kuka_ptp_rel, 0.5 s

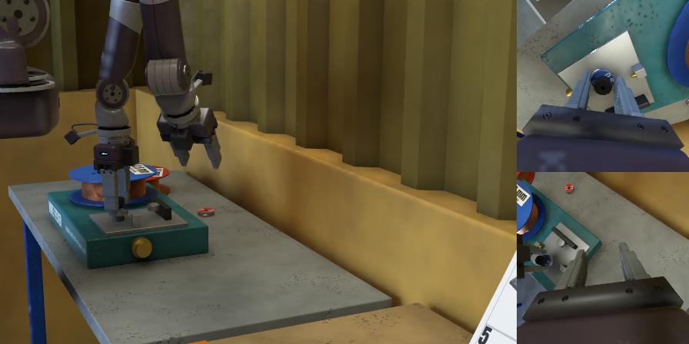R joints -11 15 61 98 136 35 7, 419 -31 217, 42 49 -76, 75 -66 -1, 54. L joints -16 40 41 111 2 -13 -27, 294 125 109, 1 1 -100, 65 76 1, 40. Torso joints 892. Base. Camera -93 -1454 527, 40 89 -22, 91 -41 0

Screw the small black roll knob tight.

L: PTP_REL {A1 0.25, A2 -1.13, A3 1.53, A4 -1.15, A5 -0.28, A6 1.07, A7 56.27}
